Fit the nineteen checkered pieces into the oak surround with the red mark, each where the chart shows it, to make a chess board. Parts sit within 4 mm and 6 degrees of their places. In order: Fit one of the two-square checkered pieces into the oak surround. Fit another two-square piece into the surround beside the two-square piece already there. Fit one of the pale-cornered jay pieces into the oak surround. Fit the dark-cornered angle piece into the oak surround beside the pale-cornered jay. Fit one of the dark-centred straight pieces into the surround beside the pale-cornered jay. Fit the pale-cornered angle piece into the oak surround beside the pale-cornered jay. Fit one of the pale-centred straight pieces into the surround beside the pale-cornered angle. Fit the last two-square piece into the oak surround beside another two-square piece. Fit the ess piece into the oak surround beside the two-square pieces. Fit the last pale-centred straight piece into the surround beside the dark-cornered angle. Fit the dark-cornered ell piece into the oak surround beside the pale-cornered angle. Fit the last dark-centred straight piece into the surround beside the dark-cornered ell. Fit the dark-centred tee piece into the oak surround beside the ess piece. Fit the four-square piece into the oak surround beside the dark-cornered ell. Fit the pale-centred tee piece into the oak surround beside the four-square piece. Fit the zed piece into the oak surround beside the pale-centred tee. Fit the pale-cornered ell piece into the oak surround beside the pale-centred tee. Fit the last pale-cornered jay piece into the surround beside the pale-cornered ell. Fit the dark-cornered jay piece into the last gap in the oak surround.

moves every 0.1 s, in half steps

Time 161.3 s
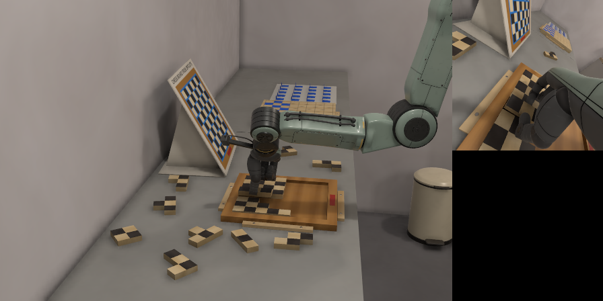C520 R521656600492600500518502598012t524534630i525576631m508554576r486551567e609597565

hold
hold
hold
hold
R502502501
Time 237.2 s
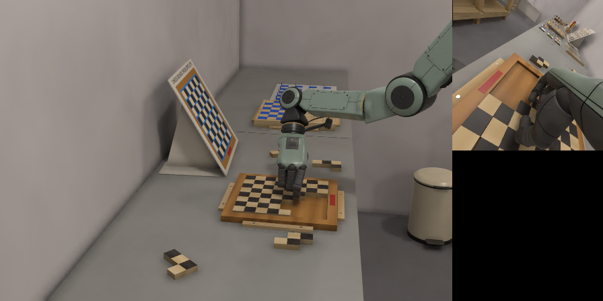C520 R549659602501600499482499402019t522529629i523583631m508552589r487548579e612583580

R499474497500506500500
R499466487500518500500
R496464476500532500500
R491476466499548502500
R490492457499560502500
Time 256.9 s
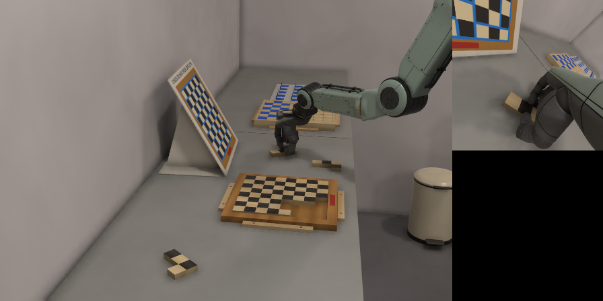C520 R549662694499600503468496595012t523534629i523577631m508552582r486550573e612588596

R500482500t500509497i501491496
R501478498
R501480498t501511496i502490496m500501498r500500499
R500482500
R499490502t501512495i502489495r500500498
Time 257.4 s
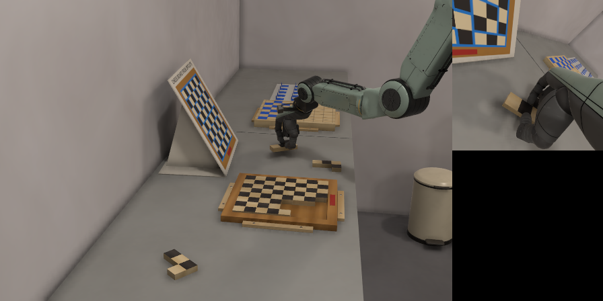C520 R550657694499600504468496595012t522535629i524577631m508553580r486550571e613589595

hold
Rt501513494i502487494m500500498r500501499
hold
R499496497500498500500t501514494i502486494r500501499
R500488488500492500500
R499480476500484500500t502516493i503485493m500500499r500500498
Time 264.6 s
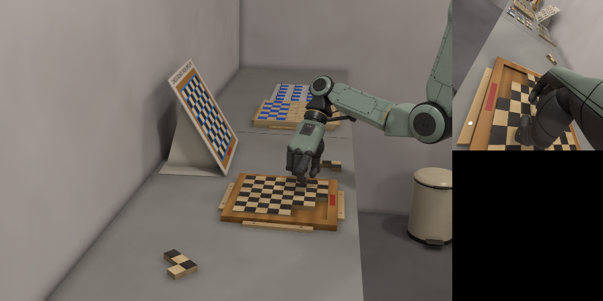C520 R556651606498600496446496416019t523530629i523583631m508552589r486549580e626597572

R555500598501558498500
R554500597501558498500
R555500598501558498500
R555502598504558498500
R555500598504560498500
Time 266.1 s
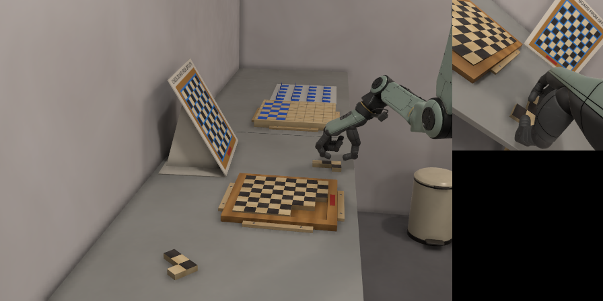C520 R587657661496600500401497514019t523530629i523583631m508552589r486549580e635597577

R500522500501500498500
R499524502
R499520502t500502500i500498500
R500514500t500502499i500498499
R500510500t500505498i501495498m500500498r500500498
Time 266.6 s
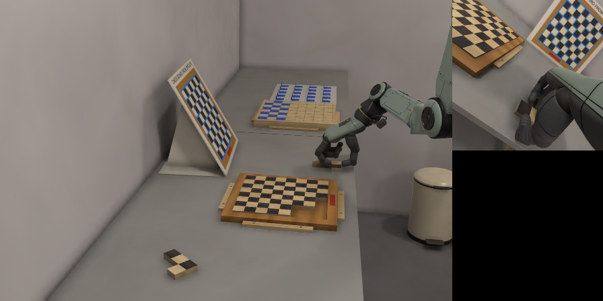C520 R587662661497600500401497514017t523531629i523582630m508552589r486549580e635597578

R500504500t500500499i500499500m500500501r500499500
Rt500502499i500497499m500500499r500500499
Rt500498501i500500501m500500501r500500501
Rt499502501i500497501
Rt499503501i500496501m500500501
Rt500504500
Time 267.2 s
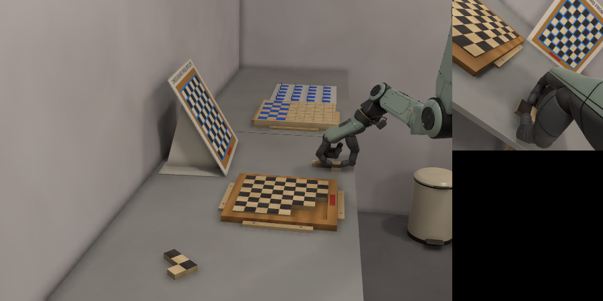C520 R587663661497600501401497514012t522534629i523577631m508552589r486548580e635597578

Rt500501500i500499500
R500502500t501505497i501494497m500500499r500500499
Rt501510496i502489495m500500496r500500496
Rt502514494i503486493
Rm500500496r500500496
Rt502515494i503485493m500500496r500500497
R500500500i502485493m500500496r500500497
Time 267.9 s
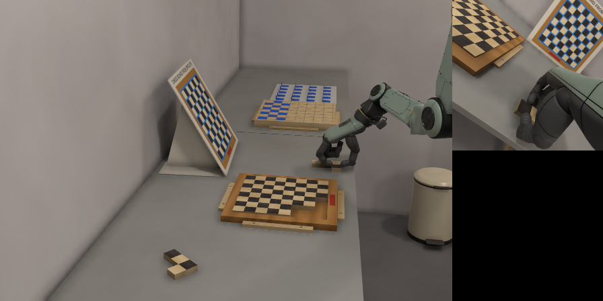C520 R587663661497600501401497514012t522534629i524577631m508552584r486548574e635597578

R500494500m500500496r500501497
R500488500
R500482500t501516493m500500496r500501497
R500478500
R501480498m500501497r500501497
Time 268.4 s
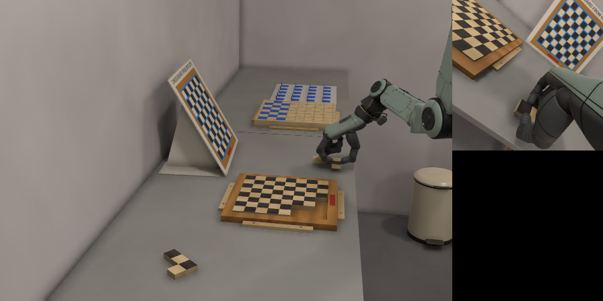C520 R587660661497600501401497514012t523534629i523577631m508553578r486550570e635597577

R500484500
R500490500
Rm500501499r500501499
hold
hold
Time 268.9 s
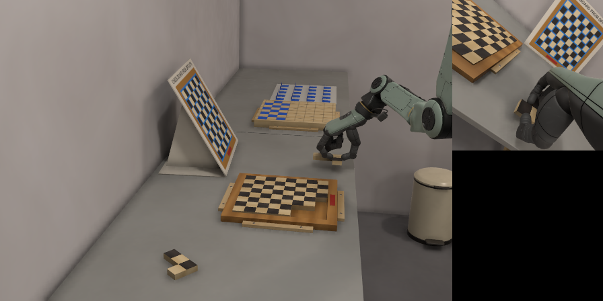C520 R587657661497600501401497514013t522534629i523577631m508554576r486551567e635597577

R491490492500508500500
R480480480500516500500
R464476460500528500500
R450476446501540498500
R444486442501544498500
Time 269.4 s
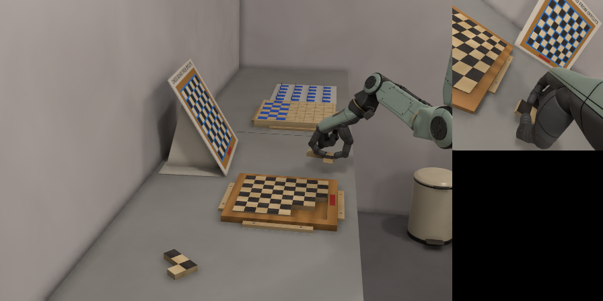C520 R578652652499600501408499539013t522534629i523577631m508554576r486551567e636599565

R448496445502542501500
R450500448502538501500
R456500450500536500500
R461500450499534502500
R461500450499532502500
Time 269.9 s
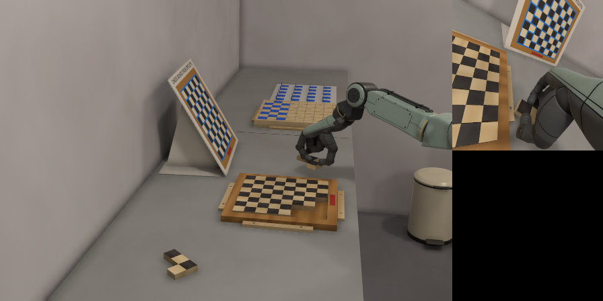C520 R565651637500600501427499569013t522534629i523577631m508554576r486551567e643599552

R463500447500532500500
R469500444500532500500
R473500442499532502500
R474500440499532502500
R479500434499532502500
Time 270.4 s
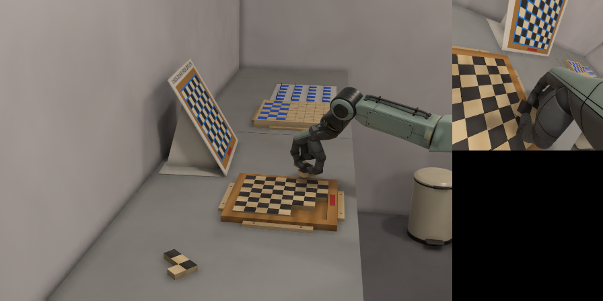C520 R557651621500600502452498588013t522534629i523577631m508554576r486551567e649598551

R483500427497534501500
R487500425498534499500
R491500422498536499500
R494502422496536499500
R497502417496536499500
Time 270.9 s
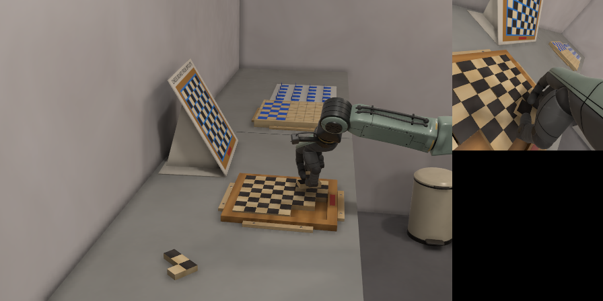C520 R555651600500600502484498599013t522534629i523577631m508554576r486551567e650599555

R500502409496540499500
R501502407496540499500
R503508418495534497500
R503516437495526497500
R501520465495516497500
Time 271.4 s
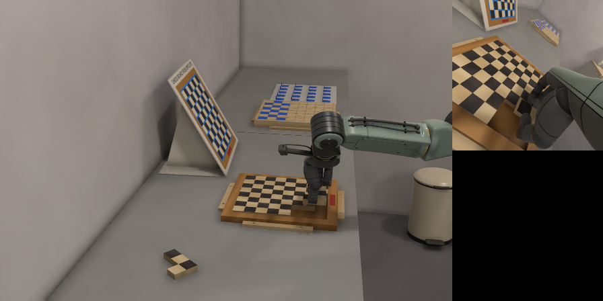C520 R556653579500600501515499599013t522534629i523577631m508554576r486551567e642599558

R502518487
R501512496
hold
hold
R500504500498502499500
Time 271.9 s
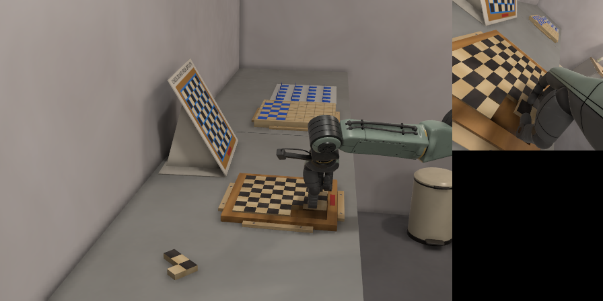C520 R556655578501600499516500599013t522534629i523577631m508554576r486551567e640599558

R500508500
hold
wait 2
R500500500
R500504500499500497500
R500508500
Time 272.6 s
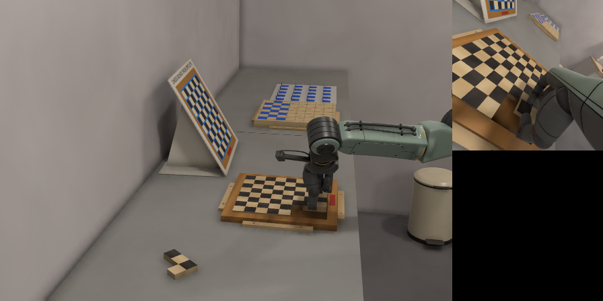C520 R556657578502600499517501599013t522534629i523577631m508554576r486551567e639599558

R500510500
R501512498
R503510499
R502506504
R501502506501500503500
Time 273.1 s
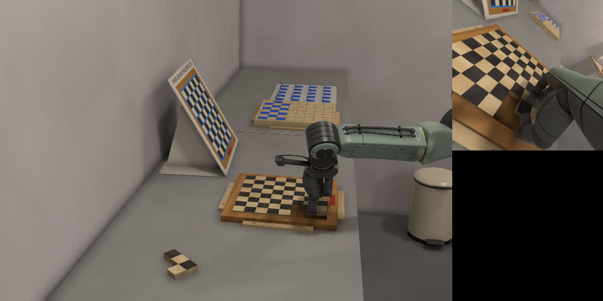C520 R556659578502600499517501599013t522534629i523577631m508554576r486551567e639599558

R502500504
R503500502
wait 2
Rt501512494i502489495
Rt500504498i501496498
Rt500499500i500501500
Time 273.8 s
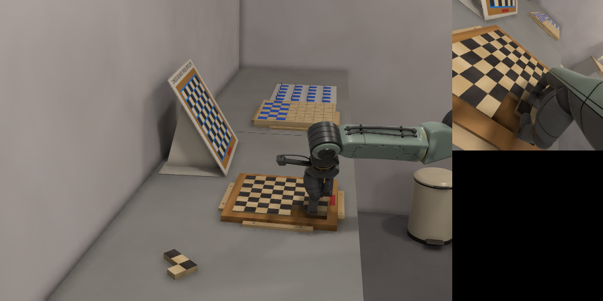C520 R557660579501600499517501599013t522534629i524577631m508554576r486551567e640599558

hold
Rt500499500i500502500
Rt500498500
Rt500496500i499505500m500499506r500498505
Ri499505500m500498509r500497508
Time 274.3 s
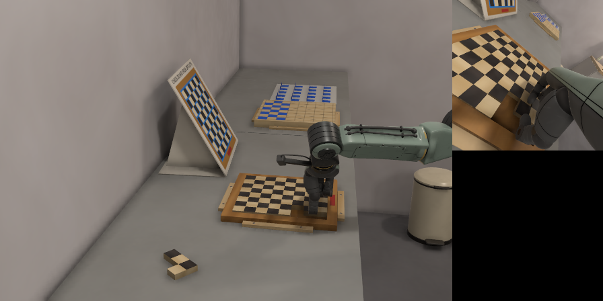C520 R557660579501600499517501599016t522532629i524578631m508554576r486551568e640599558

Rm500498509r500498509
Rm500500507r500499507
Rm500500505
Rt500500499r500500502
Rm500500502r500500501
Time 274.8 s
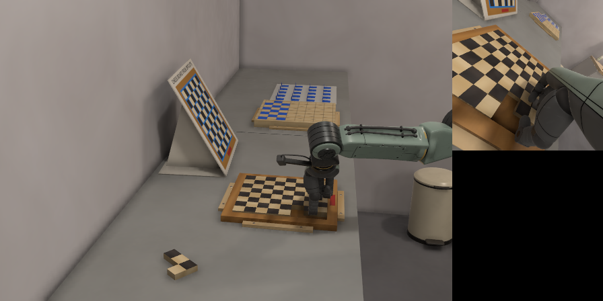C520 R557660579501600499517501599020t522529629i523583631m508552588r486548579e640599558

R500498500
R500496500
R498486499501498498500
R493474496501494498500
R480466487500484500500
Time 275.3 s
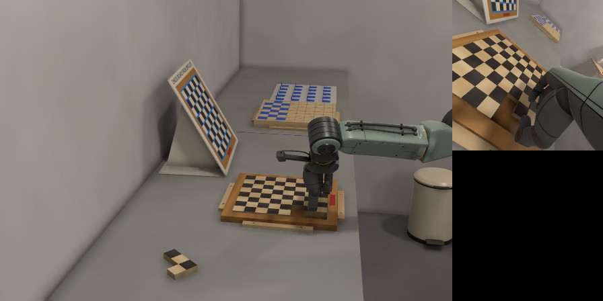C520 R555655578502600499513500599020t522529628i523583631m508552590r486548579e640599558

R464464474500470500500
R445476460500454500500
R432492451500442500500
R428500446502438501500
R425502444501436503500
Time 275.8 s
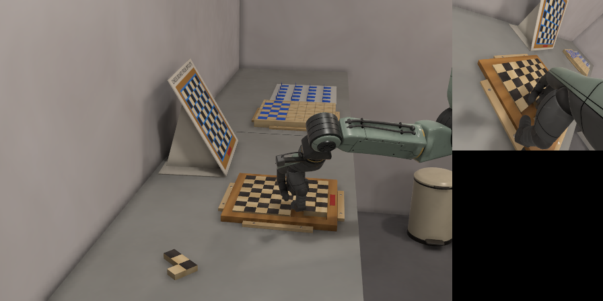C520 R539651566502600502465499594020t522529628i523583631m508552590r486548579e636599557

R422500444498434503500
R423500445498434503500
R425500444498434503500
R425500444498434503500
R425502446498434503500
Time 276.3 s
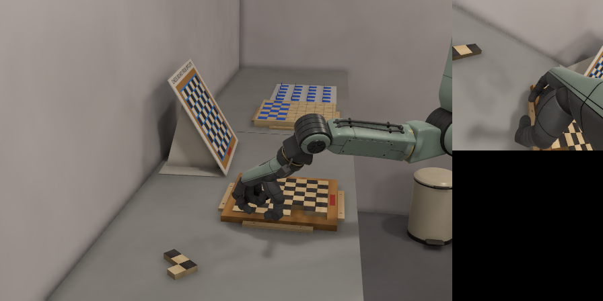C520 R517651550501600502416500554020t522529628i523583631m508552590r486548579e630599556

R423500445498434503500
R423500445498436503500
R425500446498436503500
R427500447498438503500
R429500451498440503500
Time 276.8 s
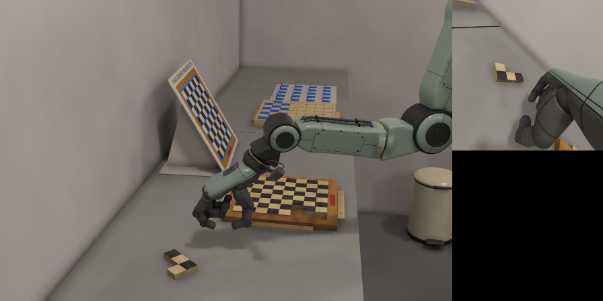C520 R499652536499600502400499502020t522529628i523583631m508552590r486548579e614596554

R429498451496440502500
R429500451496440502500
R434504455496446502500
R442512460496452502500
R451516466496458502500
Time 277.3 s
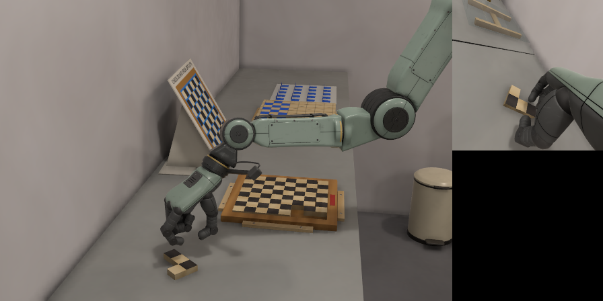C520 R480653523498600500413498451020t522529628i523583631m508552590r486548579e591587552

R463520476497470501500
R478520486497480501500
R490512493
R498504499499498502500
hold
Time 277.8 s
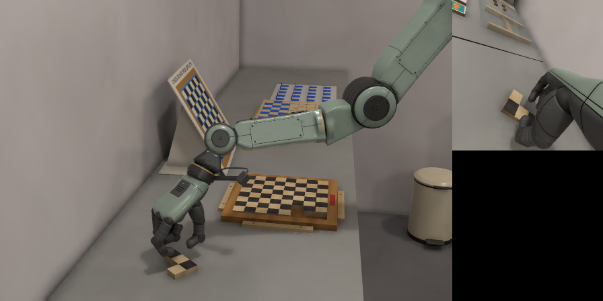C520 R475657519498600498423497437020t522529628i523583631m508552590r486548579e580581552

hold
R500510500
R500522500
R500524500
R500520500t500502500i500498500
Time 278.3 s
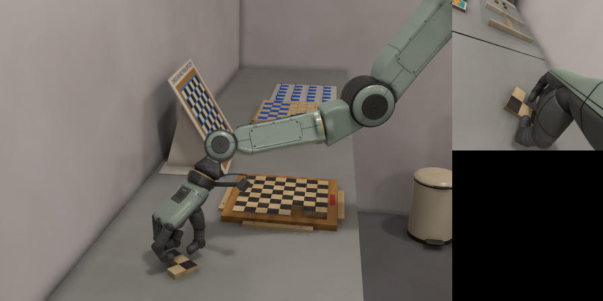C520 R475660519497600498423497437020t522529628i523583631m508552590r486548579e579580552

R502514501i500498499
R502508501t500505499i501494498m500500497r500501498
R500504500t500500501i500499500m499500500r500500501
Rt500502499i500497499m500500499r500500499
R500500500t500499500i500502501m500500502r500500501
Ri500499501
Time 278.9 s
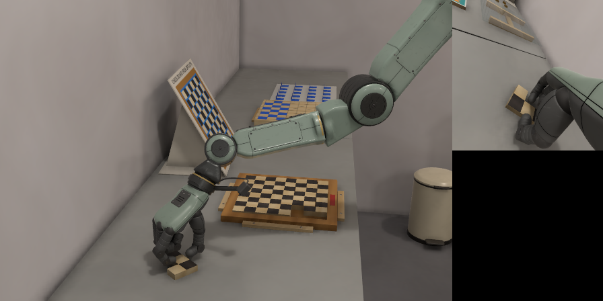C520 R475663519497600498422497437015t522532628i523580630m508552589r486549579e578579551

Rt500503501i500496501r500500501
R500500500
Rt500504500i501495500
Rt500501499i500497499
Rt500507496i501492496m500500497r500500497
Rt501513494i502488493m500499496r500500496
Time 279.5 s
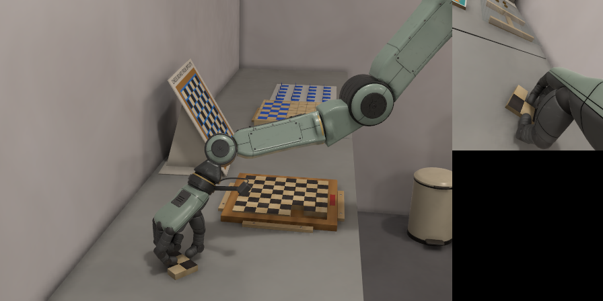C520 R475663519497600498422497437012t522533629i523576631m508552589r486548579e578579551

Rt502515494i503486493
Rt502516493i503484492m500500496r500500497
Rm500500496r500500497
R500500500m500500496r500500497
R500494500t501516493m500500496r500501497
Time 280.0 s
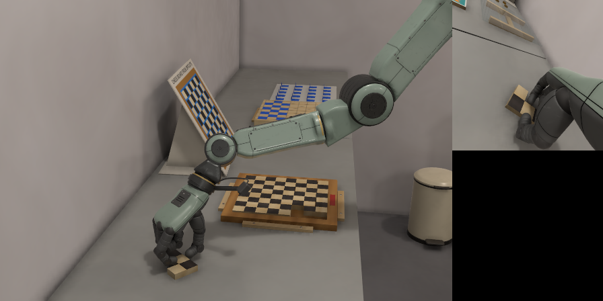C520 R475662519497600498422497437011t523534629i523576631m508552582r486549573e578579551

R500488500m500500496r500501497
R500482500
R502478501m500501497r500501497
R502478501
R500484500
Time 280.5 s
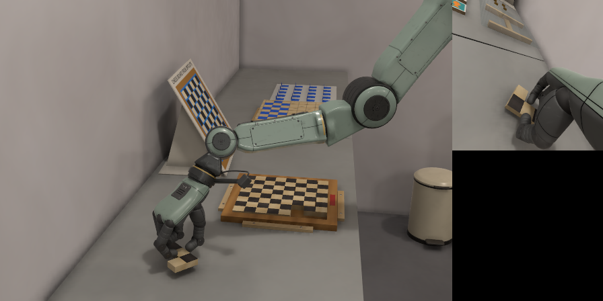C520 R475658519497600498422497437012t522534630i523576631m508553577r486550569e580581552

R498490499i503485493m500501499r500502498
hold
hold
hold
R510488507500506500500
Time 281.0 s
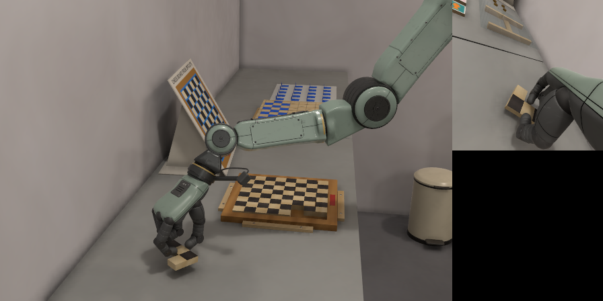C520 R475657519497600498422497437012t522534630i524576631m508554576r486552567e580581552

R520478513500516500500
R534480522500530500500
R544482528501540498500
R555486533501546498500
R560494539500552500500
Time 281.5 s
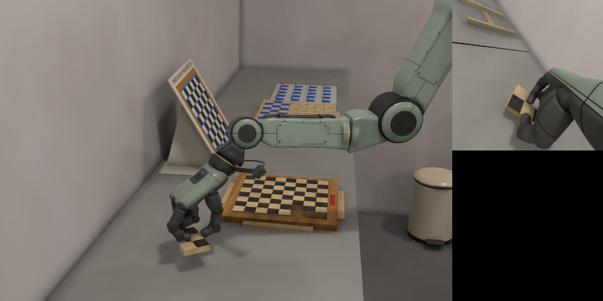C520 R485651525497600499407497463012t522534630i524576631m508554576r486552567e598591553

R563500543500556500500
R565502543501558498500
R567502544501560498500
R567502544501562498500
R569502545501562498500
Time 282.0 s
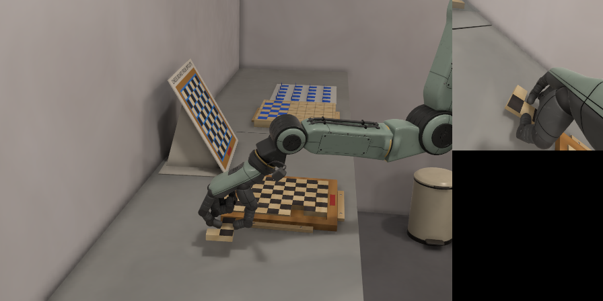C520 R503651538497600499402497518012t522534630i524576631m508554576r486552567e619597554

R569502548501564498500
R571502549501566496500
R572500547501564496500
R573500550501564498500
R573502550501566498500
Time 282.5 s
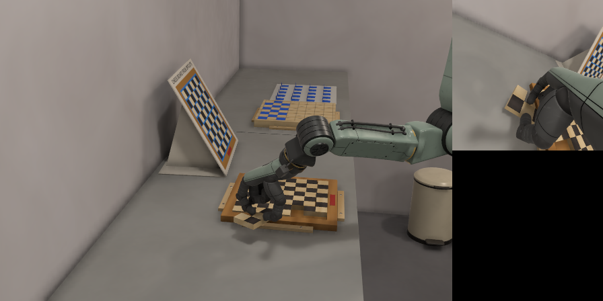C520 R522651551497600500430498571012t522534630i524576631m508554576r486552567e631599556

R574502548501566496500
R574502548501566496500
R571502549499566497500
R571502549501566498500
R570502546501562496500
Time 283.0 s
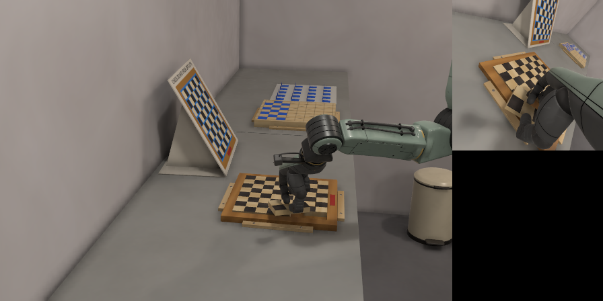C520 R542651564497600500486500599012t522534630i524576631m508554576r486552567e635599557

R560508539501552496500
R545514529499540497500
R527520517501526498500
R512520508502512497500
R503512502
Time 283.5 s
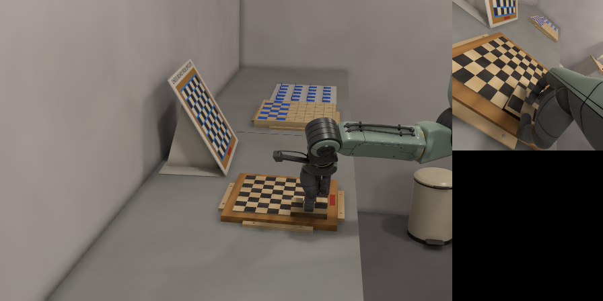C520 R553655571499600500518500598012t522534630i524576631m508554576r486552567e637599557

Rt503516492
hold
hold
R500504500502504501500
R500506500503506502500
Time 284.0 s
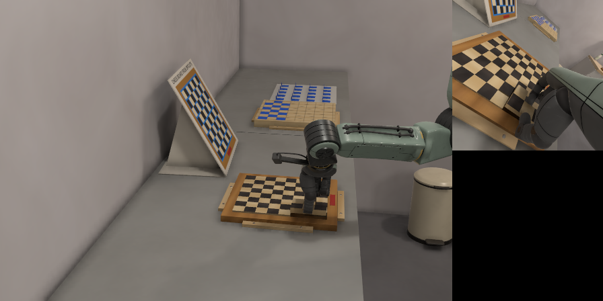C520 R553656571499600501519499598012t524534629i524576631m508554576r486552567e636599557

R500504500502504501500
hold
hold
R502500501502494501500
R502500501502488501500
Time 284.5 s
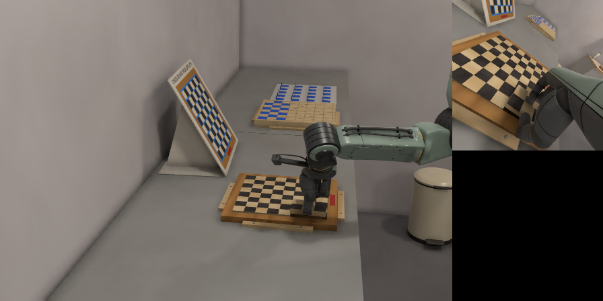C520 R553656571498600502520498598012t524534629i524576631m508554576r486552567e636599557

R501500498500490500500
hold
hold
hold
hold
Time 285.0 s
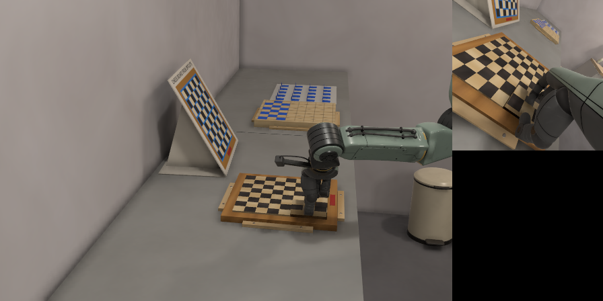C520 R553656571498600502515498599012t524534629i524576631m508554576r486552567e638599557

R500498500502498501500
hold
hold
hold
R502502501
R503504499499500497500
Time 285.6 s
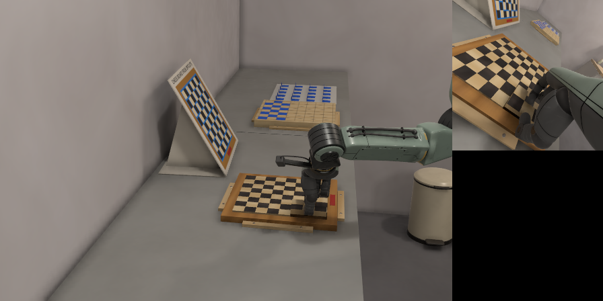C520 R553656571498600503514497599012t524534629i524576631m508554576r486552567e638599558

R503506499
R500508500500500500500
R500512500
R500514500
Rt500516492
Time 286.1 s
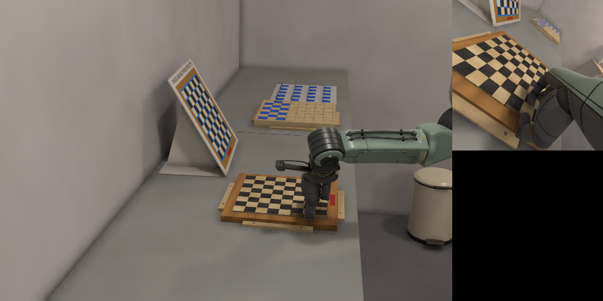C520 R553659571499600503514497599012t524534629i524576631m508554576r486552567e638599558

R500502500
hold
hold
Rt500512495i501488495
Rt500504498i500496498
